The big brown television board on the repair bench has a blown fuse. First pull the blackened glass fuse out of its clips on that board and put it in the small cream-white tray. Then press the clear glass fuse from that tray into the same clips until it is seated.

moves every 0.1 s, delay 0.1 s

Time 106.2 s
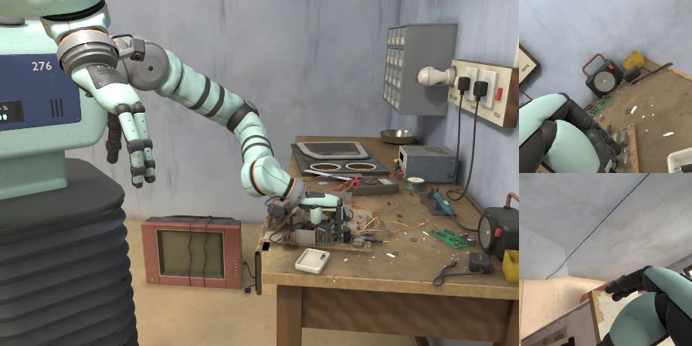C518 R461534367500600500562500421081t513490603i518589604m503590605e380472354 L539595455538592491408538495000t518463567i515462604m505463563e487544530

L497464492502501515500e516476496
L495464490504501516500e517478491
L494466490505500516500e518480486
L494467489506500517500
L495471491505500515500
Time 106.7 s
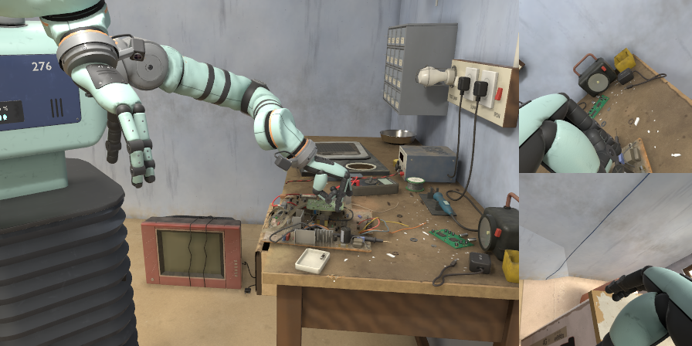C518 R461534367500600500562500421081t513490603i518589604m503590605e380472354 L537580452514599495401514497000t518463567i515462604m505463563e494534527

L496483495503500509500
hold
hold
hold
hold
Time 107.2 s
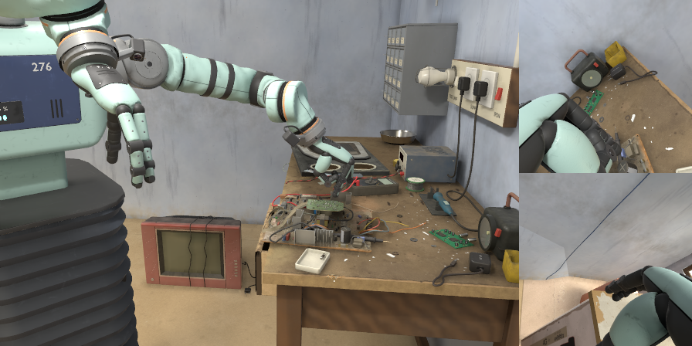C518 R461534368500600500562500421081t513490603i518589604m503590605e380472354 L536572449500600500400500497000t518463567i515462604m505463563e498529523

hold
hold
L499499500
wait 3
Lt499500503i499494502m500500501
Lt499503517i498480504m499498513
Lt497519533i500464503m499487530
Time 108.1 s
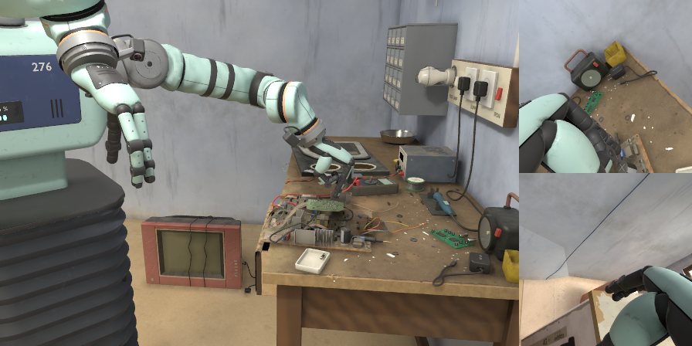C518 R461534367500600500562500421081t513490603i518589604m503590605e380473354 L536573449500600500400500497000t518463569i514459605m505463564e498529523

Lt496538533i502460500m498461539
Lt496541519i502471498m499451528
Lt498531503i502479495m499465511
Li503490497m500480500
Lt500507498i502494498m500492499
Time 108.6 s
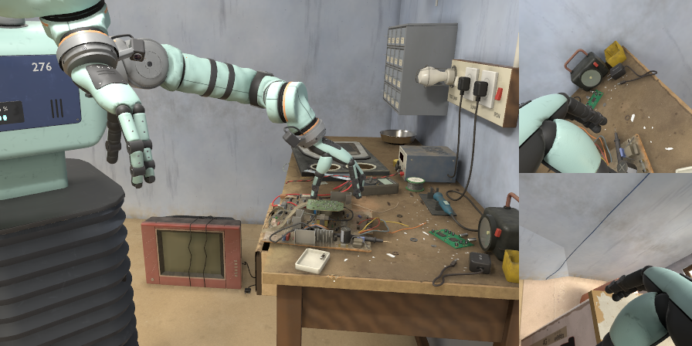C518 R461534367500600500562500421081t513490603i518589604m503590605e380473354 L536573449500600500400500497078t513506604i516415606m503417606e498529523

hold
hold
hold
hold
hold
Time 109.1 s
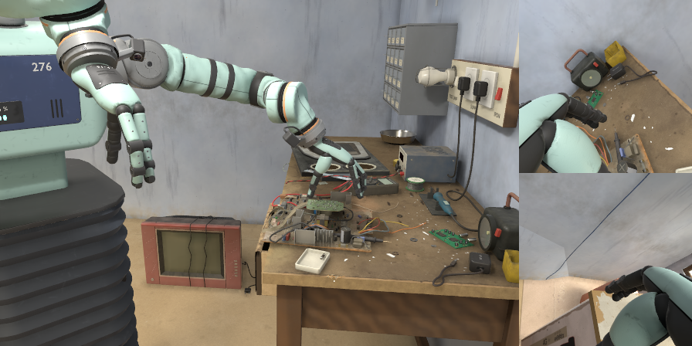C518 R461534367500600500562500421081t513490603i518589604m503590605e380473354 L536573449500600500400500497081t513511603i517414605m503411605e498529523

hold
hold
hold
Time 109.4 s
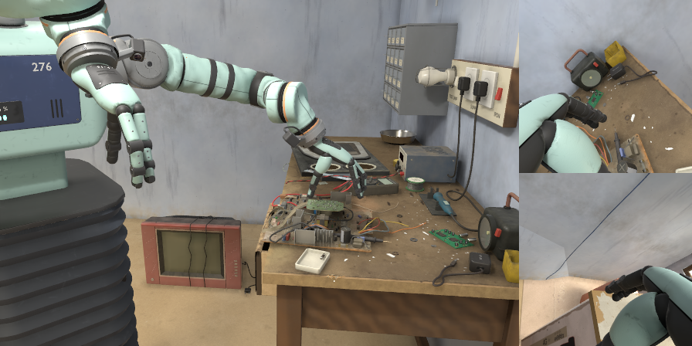C518 R461534367500600500562500421081t513490603i518589604m503590605e380473354 L536573449500600500400500497081t513511603i517414605m503411605e498529523

hold
hold
hold
hold
hold
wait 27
done
